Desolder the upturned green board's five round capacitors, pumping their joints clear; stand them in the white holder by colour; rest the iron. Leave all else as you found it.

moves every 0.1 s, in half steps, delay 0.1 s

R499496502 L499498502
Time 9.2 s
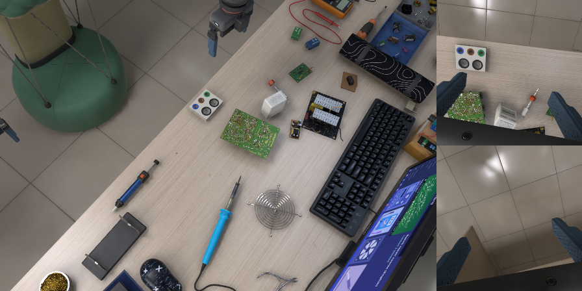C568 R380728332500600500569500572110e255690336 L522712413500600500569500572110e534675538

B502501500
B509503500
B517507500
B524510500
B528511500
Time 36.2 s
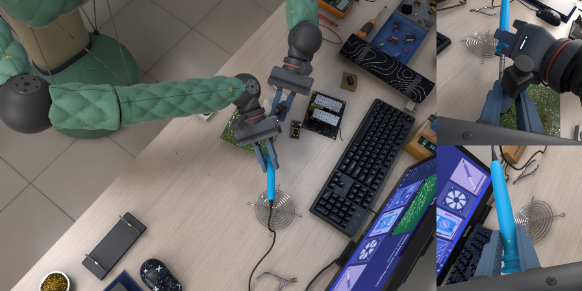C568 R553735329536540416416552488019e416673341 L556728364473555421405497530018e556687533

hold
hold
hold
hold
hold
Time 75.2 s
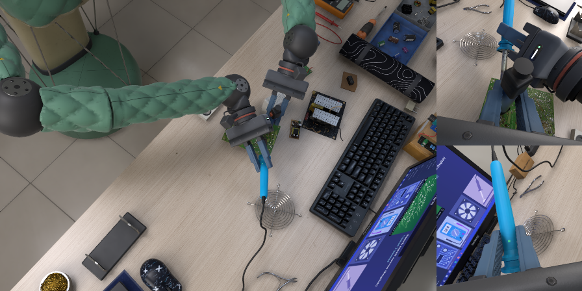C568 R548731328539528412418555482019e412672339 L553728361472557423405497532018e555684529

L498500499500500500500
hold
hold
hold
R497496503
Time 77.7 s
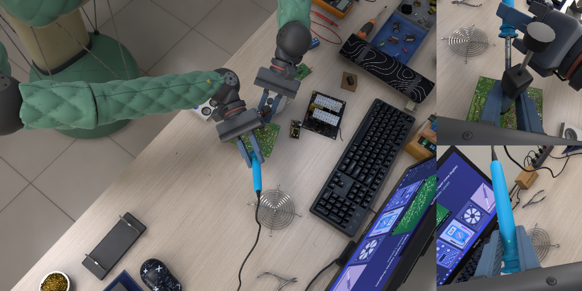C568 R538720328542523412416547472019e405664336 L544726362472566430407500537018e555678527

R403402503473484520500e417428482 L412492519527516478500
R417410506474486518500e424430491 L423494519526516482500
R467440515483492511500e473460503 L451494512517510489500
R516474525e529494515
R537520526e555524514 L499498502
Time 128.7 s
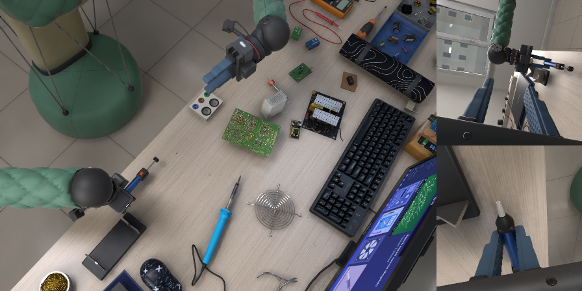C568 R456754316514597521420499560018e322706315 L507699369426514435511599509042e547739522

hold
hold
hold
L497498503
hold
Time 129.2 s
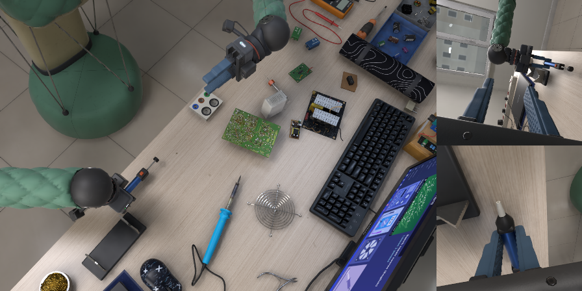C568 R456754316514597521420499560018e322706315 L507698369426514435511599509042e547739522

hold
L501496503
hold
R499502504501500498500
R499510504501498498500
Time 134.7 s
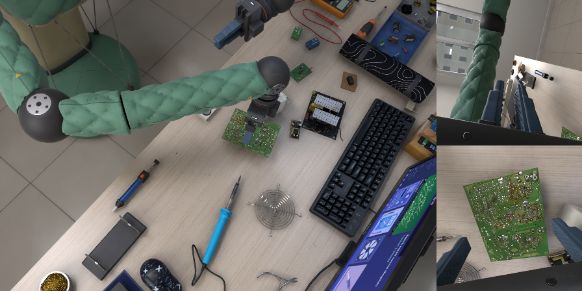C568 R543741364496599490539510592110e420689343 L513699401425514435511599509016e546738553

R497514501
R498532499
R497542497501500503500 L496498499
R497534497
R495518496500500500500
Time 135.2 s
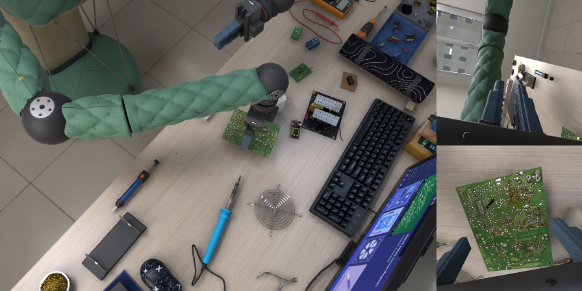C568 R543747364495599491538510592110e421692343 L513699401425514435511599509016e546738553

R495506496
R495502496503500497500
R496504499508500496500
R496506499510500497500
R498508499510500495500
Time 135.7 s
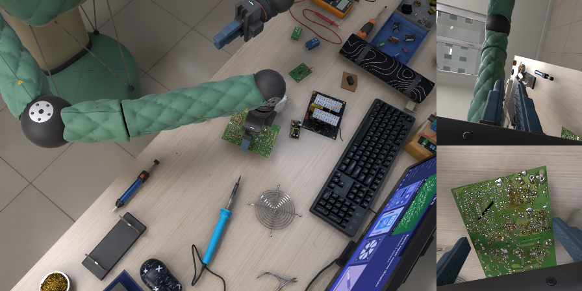C568 R542750363497600494539507592110e419695342 L513699401425514435511599509016e546738553

R498508499508500495500
R497504501508500496500
R497500501
R497498501503500499460
R497496501500500500460
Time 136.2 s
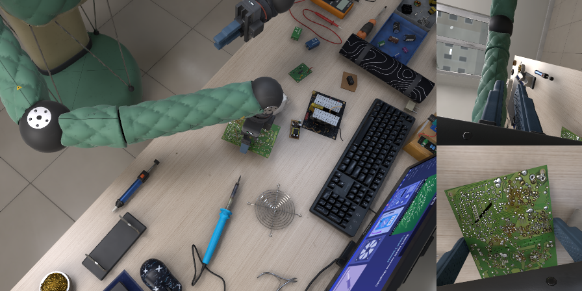C568 R542752363499600500539500592110e418699341 L513699401425514435511599509016e546738553

R498496499500500500460
R498496499500500500460
R496496499500500500490
R496496501500500500490
R497496501500500500490
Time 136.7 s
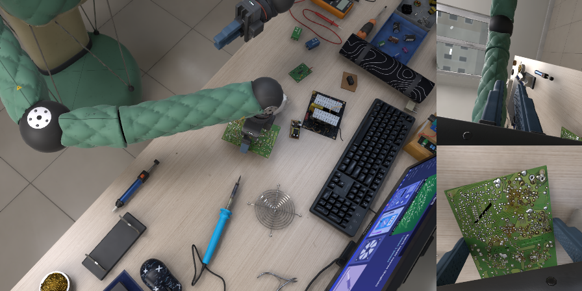C568 R542752363499600500539500592108e417699341 L513699401425514435511599509016e546738553

R497496501
hold
hold
hold
R497484501
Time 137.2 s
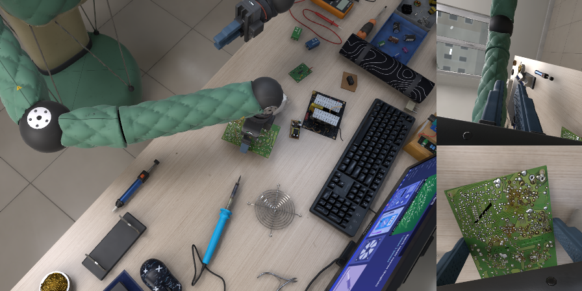C568 R542752363499600500539500592108e417699341 L513699401425514435511599509016e546738553

R497470501e512486509
R496448499501500498500
R494430498503502497500
R487424495509502493500
R477434492520504486500
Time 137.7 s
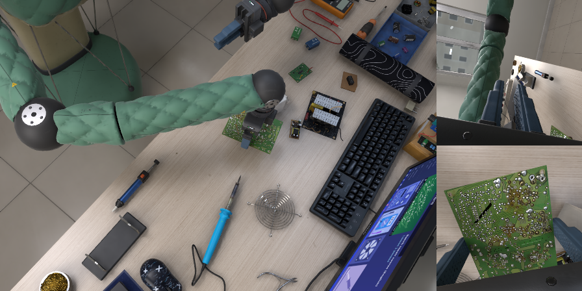C568 R542742363501600502539498592108e417694340 L513699401425514435511599509016e546738553

R463444484532506478500
R453450478540506472500e421546454
R447450476546508468500e406560453
R447450476548508467500e410566461
R445448476551510465500e404578467
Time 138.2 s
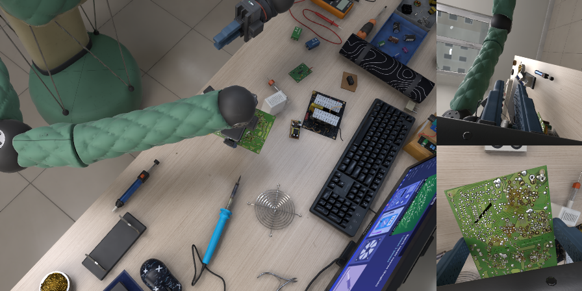C568 R532729359523592531540462584108e399700329 L513699401425514435511599509016e546738553

R444446473554508464500e407582474
R442448472552508464500e411584482 L496496494
R443448470551508465500 L491492484501500498500
R445446471551508465500 L477482453504498495500
R445444471551508465500 L464474425505496493500
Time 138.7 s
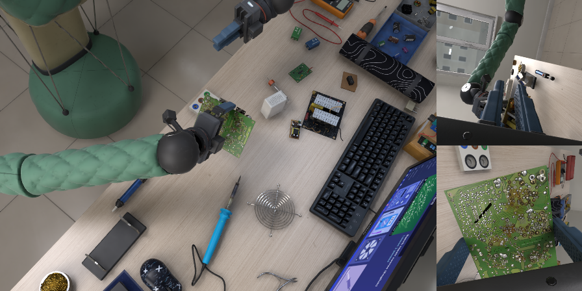C568 R519716352550559563527420554108e373719322 L513698398426515435511599509016e547738552

R441444468551510465500 L455468407507496492500
R438442467551510465500 L454468404507496492500e512462392
R440442467549508465500 L455466407507496492500e508458396
R440442467550508463500 L457468408507496492500e503458393
R440444465552508464500 L456470409505496491500e498460395
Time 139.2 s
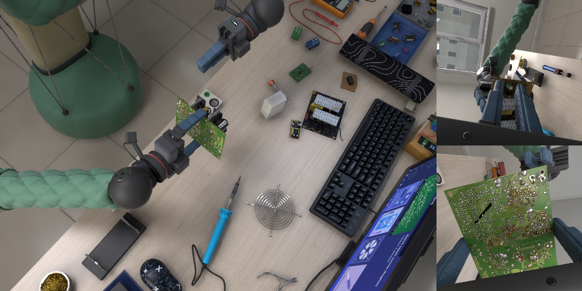C568 R504702343566511574502401512108e354740324 L502691375429523434517597516016e550729529

R442448466548508467500 L458476417505496491500
R455456473537506473500 L459486432504496495500
R469468485526504482500 L459500449
R486482497514502490500e516540525 L471508470
R495490502 L478504484
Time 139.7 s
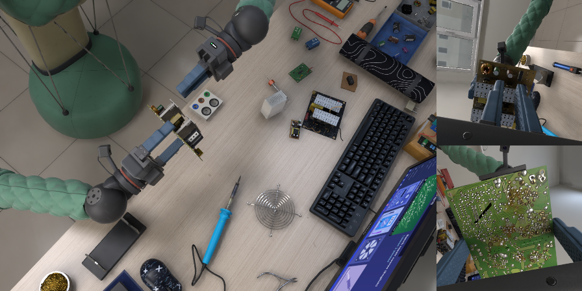C568 R493692335568472568480404480108e347760333 L492688356431529433521596520016e549721509

L491500495
hold
hold
hold
R501494503
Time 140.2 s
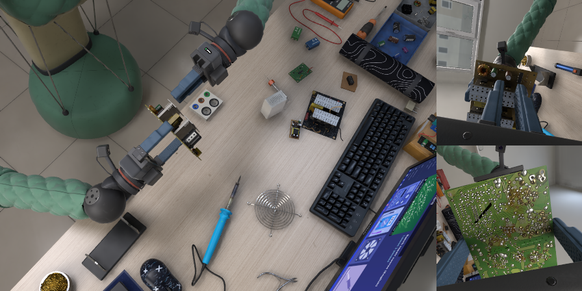C568 R492691335568471567479404479108e347762335 L490689354431529433521596520016e549721506

hold
R504494506 L502498507
R505494508
L502496505
hold
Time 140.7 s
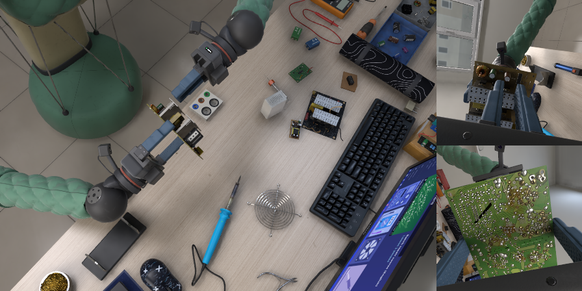C568 R493691336568471567479404479108e348762335 L490689355431529433521596520016e549721506

hold
hold
L486500491
L473504480
L467506473502500501500
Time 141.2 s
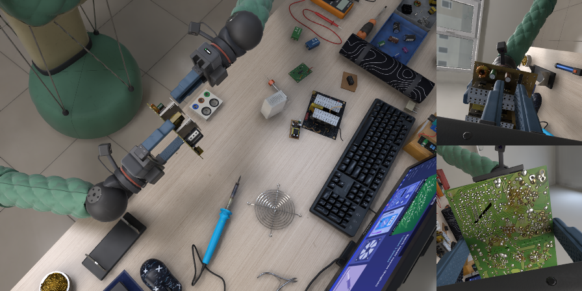C568 R493691336568471567479404479108e348762335 L489689353431529433521596520016e549721505

L471506474
L479504482
L485502488
L492500497
L497498501499498502496
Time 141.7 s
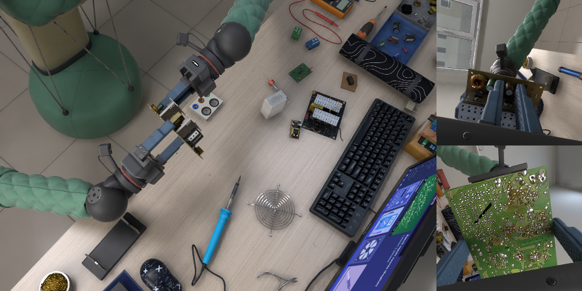C568 R493691336568471567479404479108e348762335 L483691348431529433521596521016e547722499

hold
hold
L499496504498500499497
hold
L499496504500500500497
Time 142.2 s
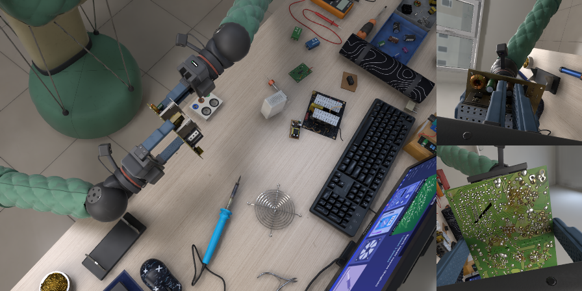C568 R493691336568471567479404479108e348762335 L483692348432528433520596520009e547722499

hold
hold
hold
hold
L502496505e498502495
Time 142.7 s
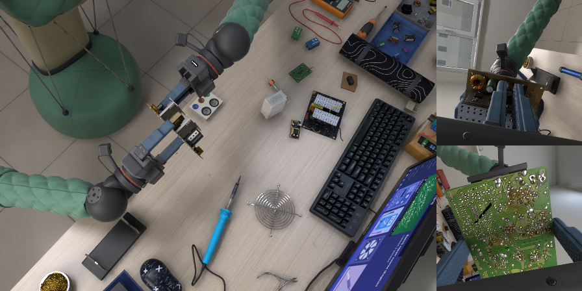C568 R493691336568471567480404479108e348762335 L483692348432529433520596520009e547722499

L505494508
L510492512
L515490518
L531484533
L546482549501500496500
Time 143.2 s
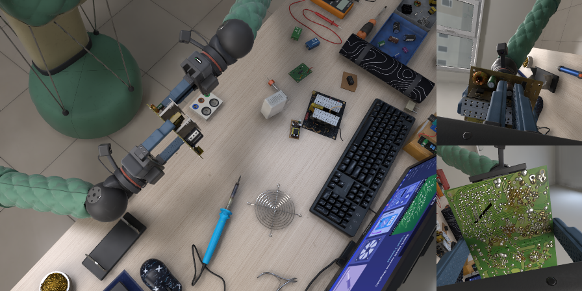C568 R493691336568471567479404479108e348762335 L486691350432529433520596520009e547721501

L546508560514500486500
L540544566527500472500
L531586573544500456500e523426542
L527612576552500446500e519416530
L528622581558498440500
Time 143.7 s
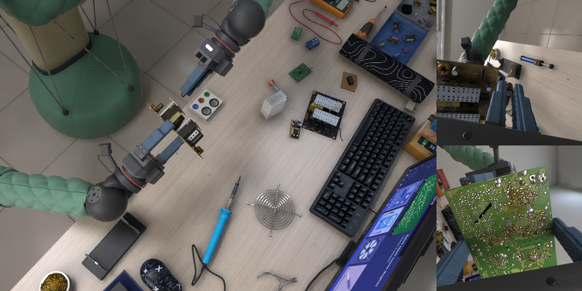C568 R493691336568471567479404479108e348762335 L496702366441557442540582540009e552712514

L531622584561498439500
L533620584561498437500
L532614582559500438500
L528606574554500445500e493458455
L522596561544498454500
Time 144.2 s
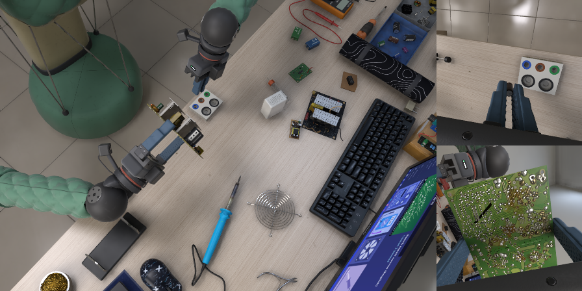C568 R493691336568471567479404479108e348762335 L504733387484597483568523570009e554693515

L512578538527498472500
L504562518
L500544506
L499530502
L497516501
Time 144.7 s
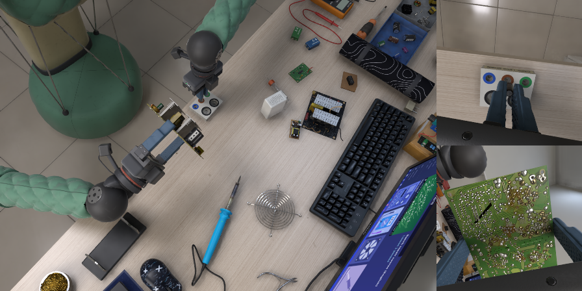C568 R493691336568471567480404479108e348762335 L506750393500600499569500572009e553692511

hold
hold
hold
hold
hold
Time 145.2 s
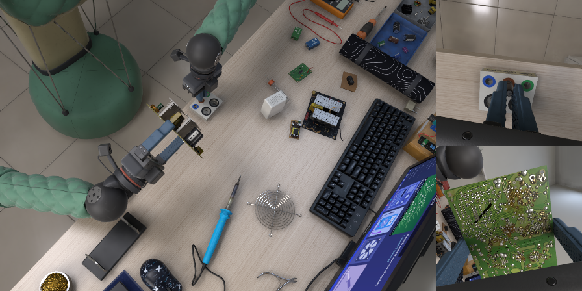C568 R493691336568471567479404479108e348762335 L506752393500600499569500572009e553694510

L498496499
hold
hold
hold
L501502503501500498500
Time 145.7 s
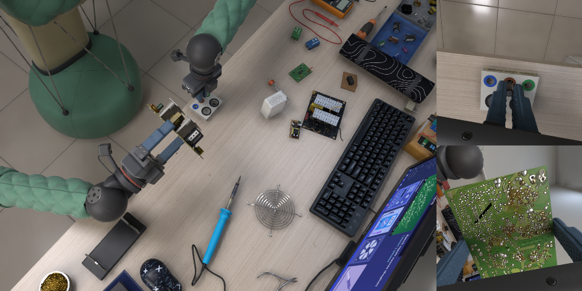C568 R493691336568471567479404479108e348762335 L506752393500600499569500572009e553694510

L501506503
L499510502502500501500
L499510502
L499510502
L501508503
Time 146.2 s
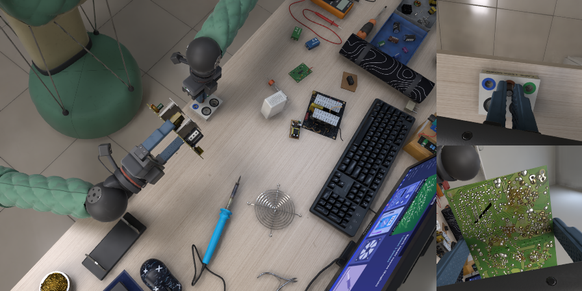C568 R493691336568471567479404479108e348762335 L506755393500600501569499572009e553695509

L501504503
hold
L499498502
hold
hold
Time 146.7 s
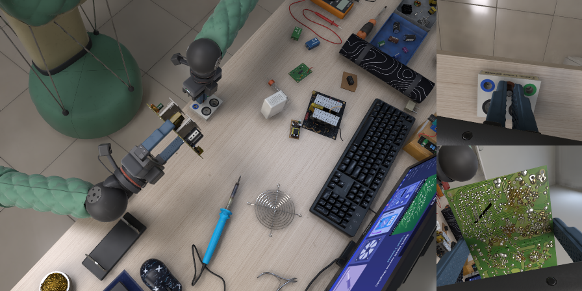C568 R493691336568471567479404479108e348762335 L506756393500600501569499572009e553695509

L499498502500500500508
hold
hold
hold
L499492502
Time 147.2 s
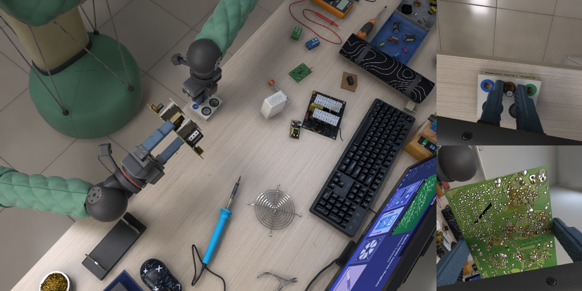C568 R493691336568471567479404479108e348762335 L506756393500600501569499572017e553695509

L499484502
L499468502
L499448502
L496428494494500504500
L490410481484500515500e504482508
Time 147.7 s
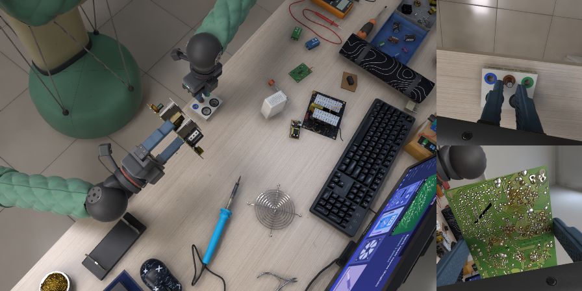C568 R493691336568471567479404479108e348762335 L506748392500600500569500572017e553693509

L486398463471502528500e505494517
L479390446460502541500
L476388438452502549500
L475384433451502552500
L475384433449502552500
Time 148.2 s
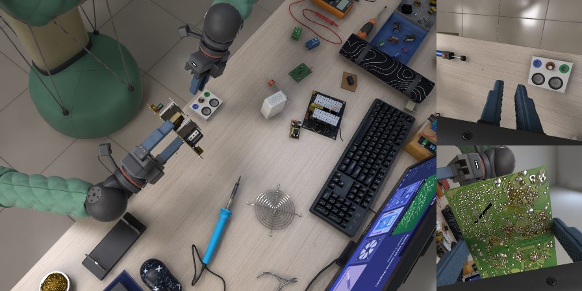C568 R493691336568471567480404479108e348762335 L501722380471591471564542565017e554693515

L474378433448502554500
L475376435448500554500e491572484
L476378438449500552500e486574469
L475388440452500549500e481578459
L474412444460502539500e477572447
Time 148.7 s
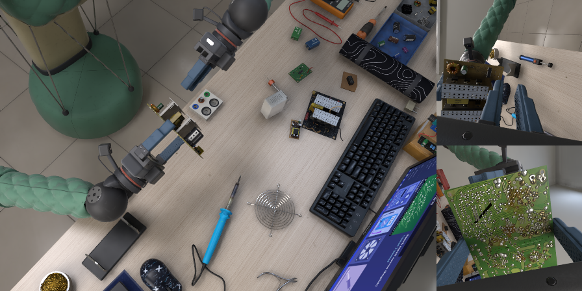C568 R493691336568471567479404479108e348762335 L495691363438550439535587535017e553707513

L470444453473500526500
L472478466486500514500
L479498482
hold
hold
